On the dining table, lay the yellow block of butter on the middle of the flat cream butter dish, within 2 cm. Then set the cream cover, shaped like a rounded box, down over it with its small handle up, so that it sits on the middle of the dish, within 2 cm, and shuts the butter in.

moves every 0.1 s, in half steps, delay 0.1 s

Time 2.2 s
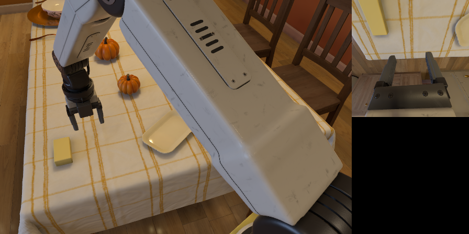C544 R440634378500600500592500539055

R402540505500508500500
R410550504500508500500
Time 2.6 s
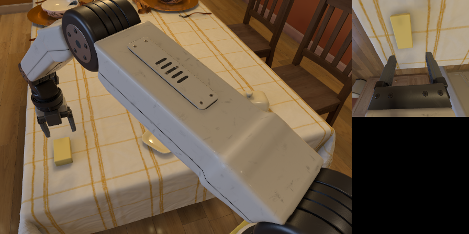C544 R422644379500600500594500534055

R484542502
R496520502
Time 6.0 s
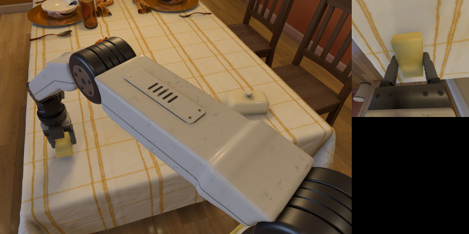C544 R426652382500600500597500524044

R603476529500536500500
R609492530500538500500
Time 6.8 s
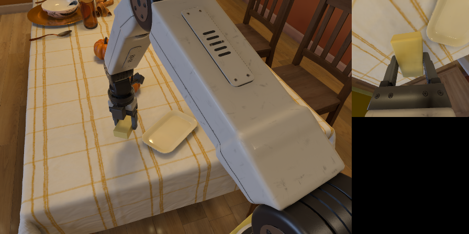C544 R474649396500600500594500465044

R609500530500538500500
R605510531500538500500
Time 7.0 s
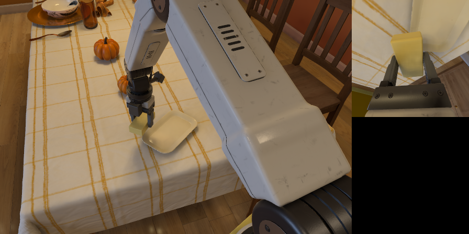C544 R486649399499600500588501452044

R596522528500534500500
R567536518500522498500
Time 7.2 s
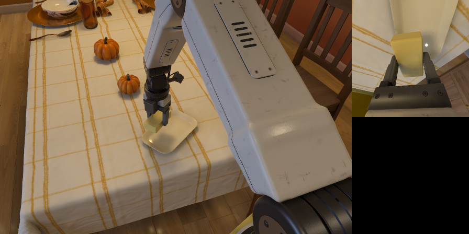C544 R496652402499600500581500442044

R534542510500510498500
R510530503500504500500
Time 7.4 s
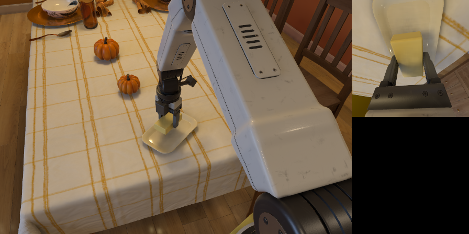C544 R498656402500600500580500440044

hold
R500500500
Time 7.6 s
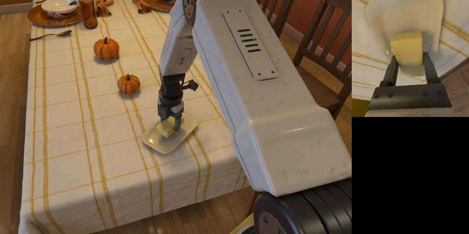C544 R498657402500600500580500439044

hold
R500502500
R500510502500498500500
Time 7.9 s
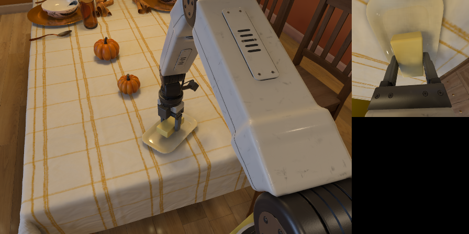C544 R498657402500600500580500439044

R500520502
R500520502
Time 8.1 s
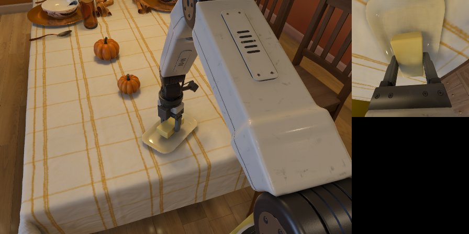C544 R498659403500600500580500440044

R498514502
R498512500
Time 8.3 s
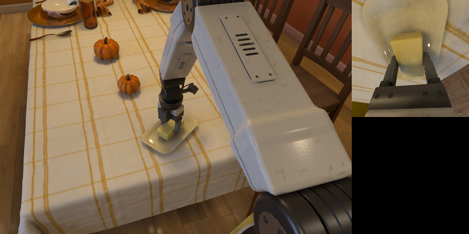C544 R498661403500600500580500440044

R500510500
R500506500
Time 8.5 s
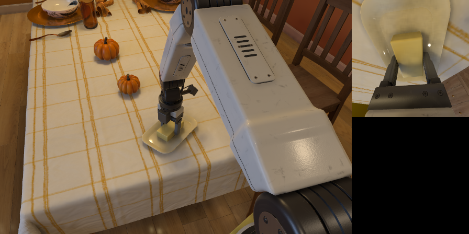C544 R498662403500600500580500440044

hold
hold
R500502500502500500524
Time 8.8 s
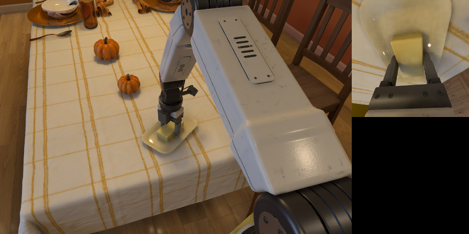C544 R498663403500600500580500440044

hold
hold
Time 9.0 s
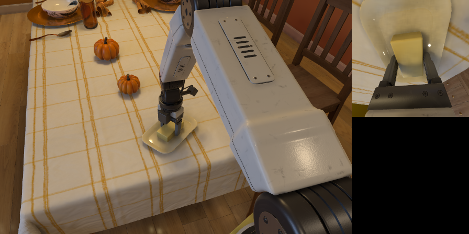C544 R498663403500600501580501440067

hold
hold
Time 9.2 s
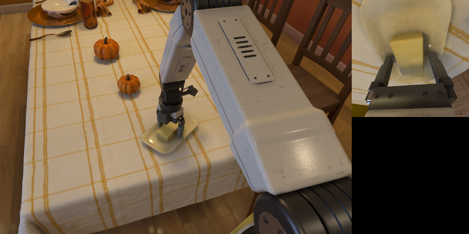C544 R498663403500600501580501440068

hold
R500476500
R502450500
R509424505
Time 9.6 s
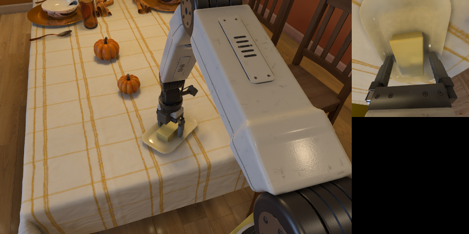C544 R498659403500600501580501440068

R517410510
R539408519
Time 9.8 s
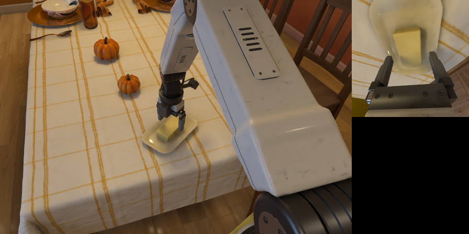C544 R500648404500600501580501440068

R560422527
R580446538
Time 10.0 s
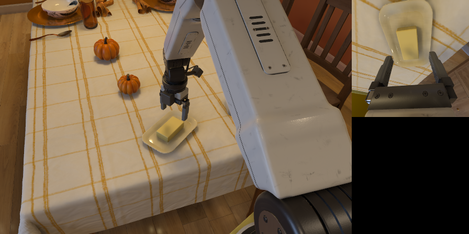C544 R506640407500600501580501440068

R590468543
R597484546498500498500
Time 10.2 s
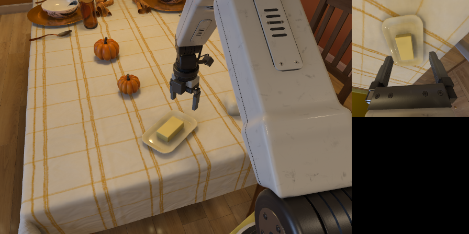C544 R513636410500600501580501440068

R599494548
R599498548
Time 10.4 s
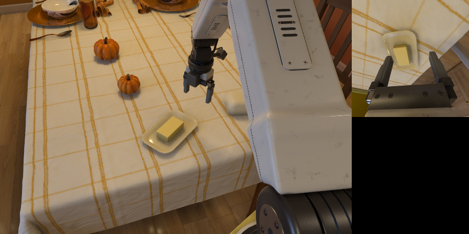C544 R523635415500600500580500440068

R599500548
R599500546
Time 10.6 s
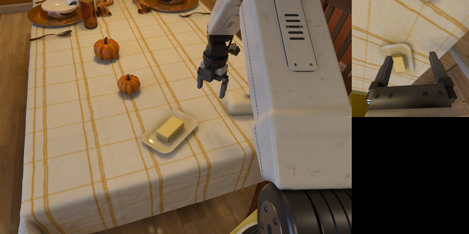C544 R537635421500600500580500440068

R599500546
R597504546
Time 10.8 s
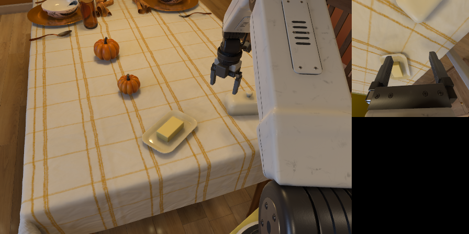C544 R545635425500600500580500440068

R592510544
R575520535500500500500
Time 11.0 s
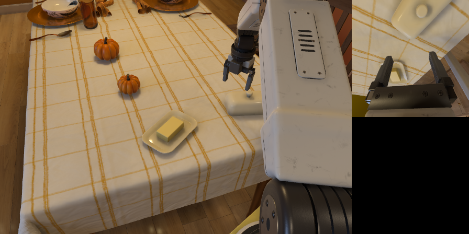C544 R555635430500600500580500440068

R551526524
R524520513
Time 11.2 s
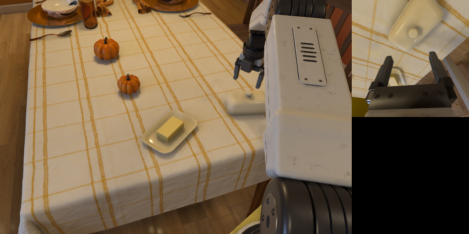C544 R562638433500600499580500440068

hold
R500500502
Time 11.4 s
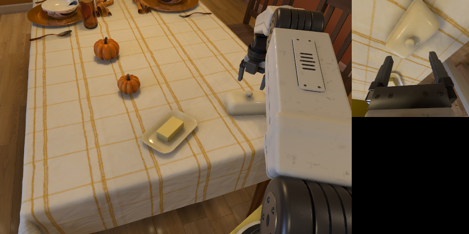C544 R564639434500600499580500440068

hold
hold
